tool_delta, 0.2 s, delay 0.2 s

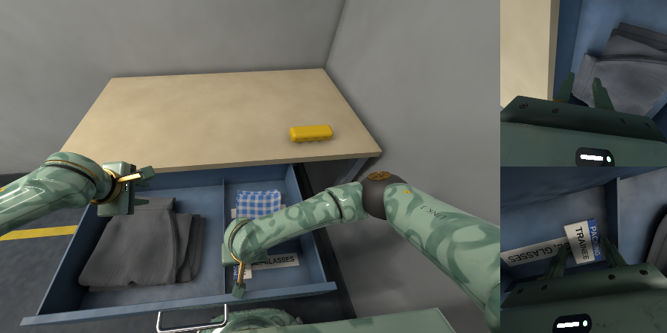R -21 614 127, -6 100 0, -99 -6 -9, 62. L -282 438 256, 2 91 42, 9 42 -90, 35. Base. Head -6 52. Camera 1282, 0 78 62, 100 0 0

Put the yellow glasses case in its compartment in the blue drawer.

R497501449 L500500500 B500500500
